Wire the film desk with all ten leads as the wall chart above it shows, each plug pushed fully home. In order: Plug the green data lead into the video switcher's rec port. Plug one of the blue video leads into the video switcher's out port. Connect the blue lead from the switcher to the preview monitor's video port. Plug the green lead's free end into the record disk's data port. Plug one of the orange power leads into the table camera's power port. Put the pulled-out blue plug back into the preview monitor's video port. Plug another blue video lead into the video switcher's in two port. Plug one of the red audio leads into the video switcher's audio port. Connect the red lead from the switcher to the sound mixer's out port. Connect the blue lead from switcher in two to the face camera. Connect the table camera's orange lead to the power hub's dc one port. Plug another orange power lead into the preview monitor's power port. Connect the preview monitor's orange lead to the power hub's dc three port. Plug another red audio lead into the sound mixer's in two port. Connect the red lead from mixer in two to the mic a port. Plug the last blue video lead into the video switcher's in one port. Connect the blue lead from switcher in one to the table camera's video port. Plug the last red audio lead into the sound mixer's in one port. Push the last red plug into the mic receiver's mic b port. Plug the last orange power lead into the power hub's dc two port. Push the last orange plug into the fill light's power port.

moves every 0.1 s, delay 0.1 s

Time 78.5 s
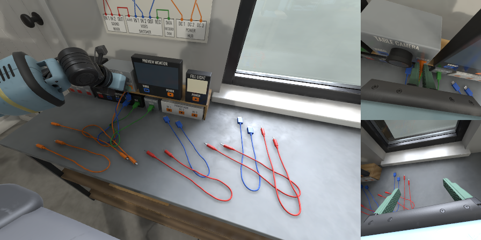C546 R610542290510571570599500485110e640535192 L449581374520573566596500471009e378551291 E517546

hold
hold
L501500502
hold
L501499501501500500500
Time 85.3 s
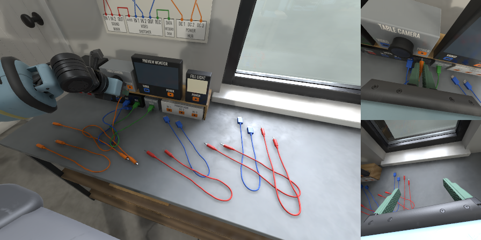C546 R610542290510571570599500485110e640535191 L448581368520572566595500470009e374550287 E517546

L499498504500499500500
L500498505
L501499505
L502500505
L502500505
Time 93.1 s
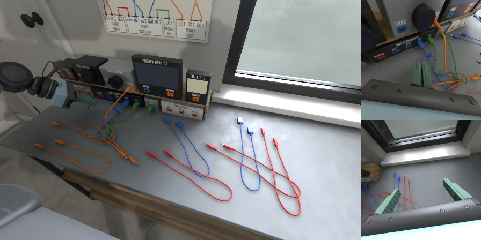C546 R610542290510571570599500485110e640535191 L417590362561571536552499415002e362544269 E517546

L483515497
L486517491
L489518487
L492517486
L493516487
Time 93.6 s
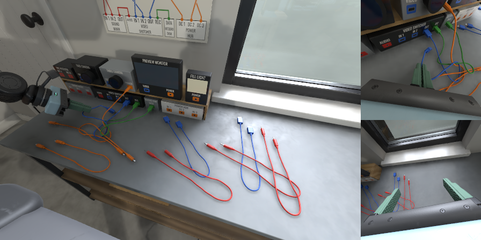C546 R610542290510571570599500485110e640535191 L409598359561571536551500414002e360542265 E517546

L494513489
L495510491
L497506494
L498503498
hold
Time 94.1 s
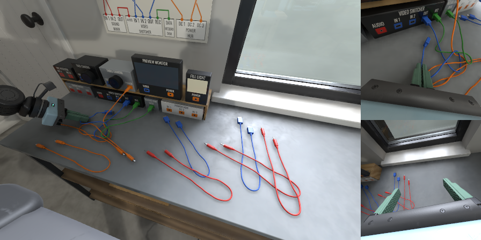C546 R610542290510571570599500485110e640535191 L407604354561571536551500414002e359541263 E517546

hold
hold
L500500500500500500532
hold
hold
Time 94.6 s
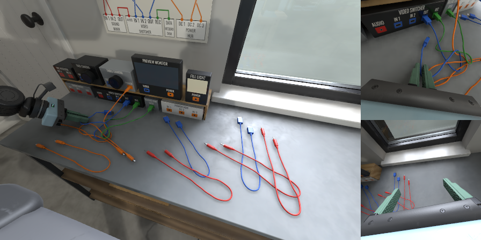C546 R610542290510571570599500485110e640535191 L407604354561571536551500414022e359541263 E517546

hold
hold
hold
L500496499
L500489499
L503482501500501500500
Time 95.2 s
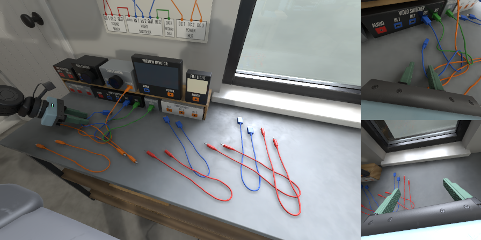C546 R610542290510571570599500485110e640535191 L407601354561571536551499414034e359540262 E517546

L508479504500502500500
L515485508500504500500
L522495512500506500500
L525503514500506500500
L523504513501506500500e510512521
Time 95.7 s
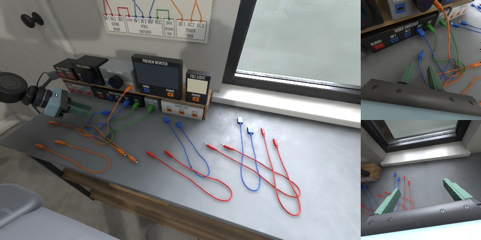C546 R610542290510571570599500485110e640535191 L417597359564571530543499410034e361545268 E517546

L519504510501505500500
L515502508501504500500
L510503505
hold
hold
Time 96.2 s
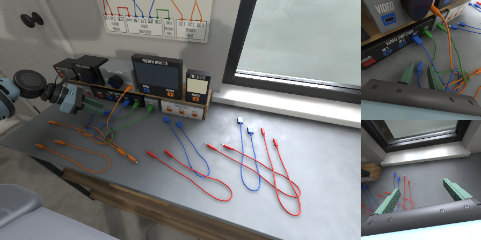C546 R610542290510571570599500485110e640535191 L422598362565571528539500408034e365548274 E517546

hold
L500502501
L501504503
L501506504
L501506503
L501505502
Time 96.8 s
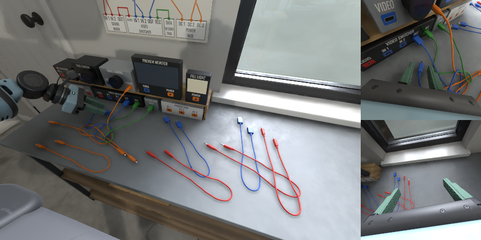C546 R610542290510571570599500485110e640535191 L423600364565571528539500408034e366549276 E517546

L501505502
L501506502
L501506502
L499503504
L498500505
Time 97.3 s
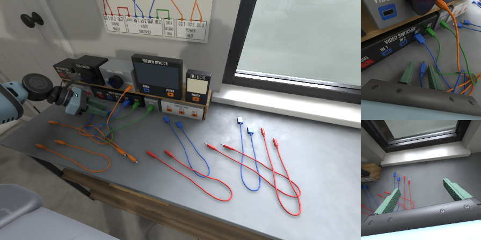C546 R610542290510571570599500485110e640535191 L423602365565571528539500408034e367550277 E517546

L498498505
L498498505
L498498505
L498498505
L498499505
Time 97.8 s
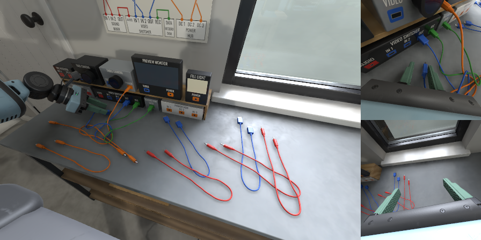C546 R610542290510571570599500485110e640535191 L422601368565571528539500408034e368551279 E517546

L497500506
L498501506
L498502505
L499501503
hold
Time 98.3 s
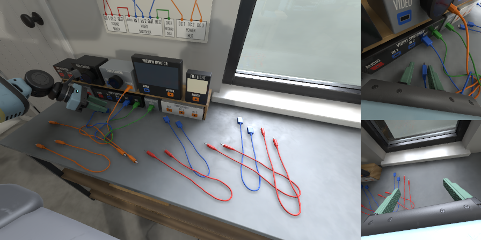C546 R610542290510571570599500485110e640535191 L421602370565571528539500408034e369552281 E517546

L500500500
hold
hold
hold
L500498500
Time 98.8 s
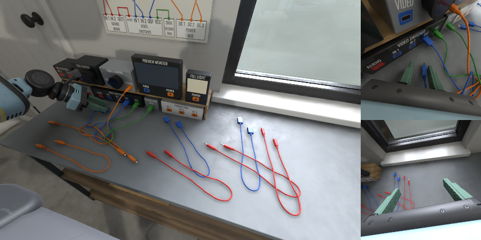C546 R610542290510571570599500485110e640535191 L421602370565571528539500408034e369552281 E517546

L500496500
L500495500
L500495500
L500495500
L500495500
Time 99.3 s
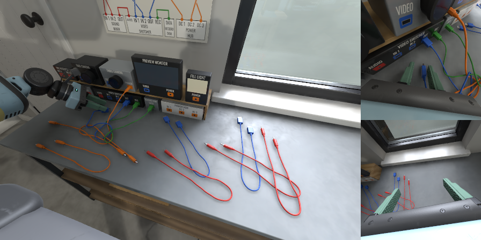C546 R610542290510571570599500485110e640535191 L421599370565571528539500408034e369551280 E517546

L499496501
L499497502
L499499502
L499502502
L499504502
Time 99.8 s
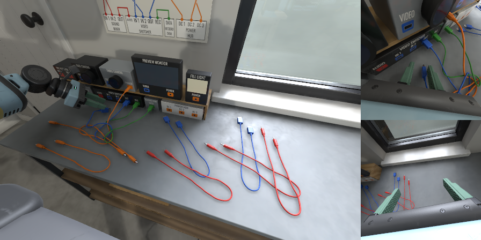C546 R610542290510571570599500485110e640535191 L420598371565571528539500408034e369551281 E517546

L500504501
L500505500
L500505500
L500505500
L500500500
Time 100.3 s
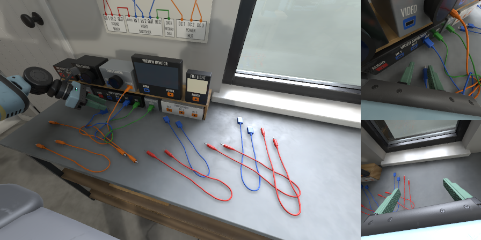C546 R610542290510571570599500485110e640535192 L420600372566570528539500408034e370552281 E517546

hold
hold
hold
hold
hold
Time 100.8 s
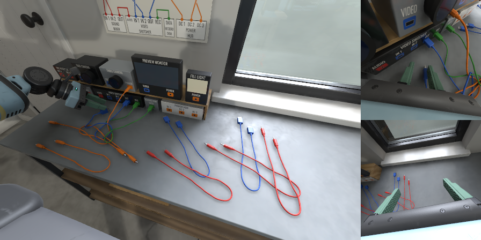C546 R610542290510571570599500485110e640535191 L420600371565571528539500408034e370552281 E517546

L499500502
L499500504
L498501505
L498502506
L497502506
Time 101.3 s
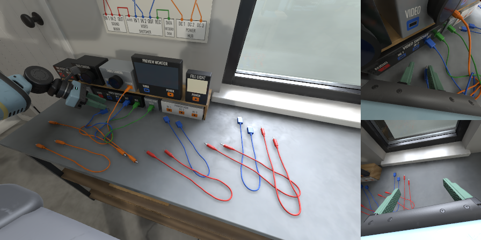C546 R610542290510571570599500485110e640535192 L419600374565570528539500408034e371553283 E517546

L498504506500500501500
L498506506
L499508505
L500510505
L501511504
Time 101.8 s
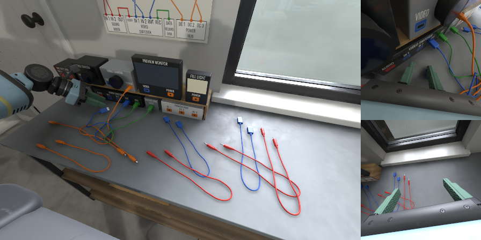C546 R610542290510571570599500485110e640535192 L418600376566570528539500408033e373554285 E517546

L502511502
hold
hold
hold
hold
L503510500499498501503
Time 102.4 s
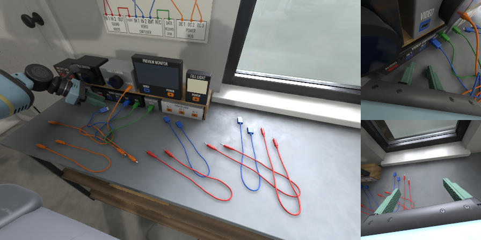C546 R610542290510571570599500485110e640535192 L417600377565570528539501408033e373554286 E517546

L502511501499495501500
L501511501499494501500
L498504503501493500500
L496502502501493500500
L496503502500494500500
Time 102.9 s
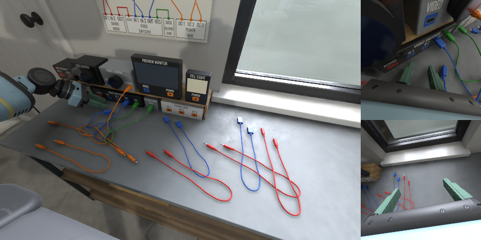C546 R610542290510571570599500485110e640535192 L417603378562571535549500413036e372554283 E517546

L498502502500496500500
L499500501
L500495500
L500491499
L500492494
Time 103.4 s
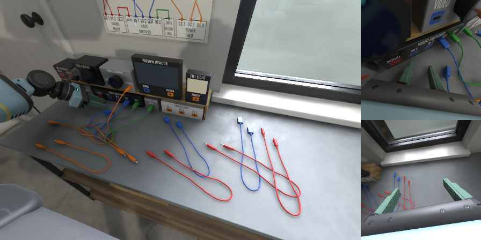C546 R610542290510571570599500485110e640535191 L416602378560571537552500415036e371553282 E517546

L500496489500499500500
L499499487
L500501486499499501500
L500501487499499500500
L500501487500499500500
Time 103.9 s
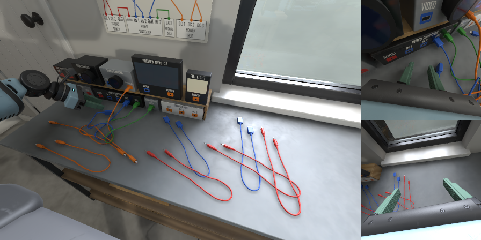C546 R610542290510571570599500485110e640535191 L416601372559572537553500415036e366550277 E517546

L500501489500499500500
L500501491
hold
L500501499
hold
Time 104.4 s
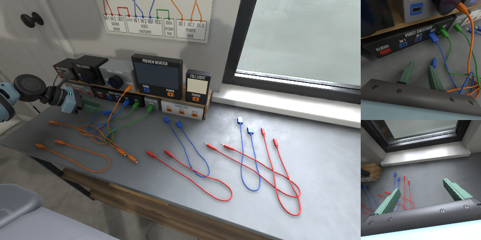C546 R610542290510571570599500485110e640535191 L416601368559571538554500416036e364548274 E517546

hold
hold
L500496500500500500491
L500491500
L500487499
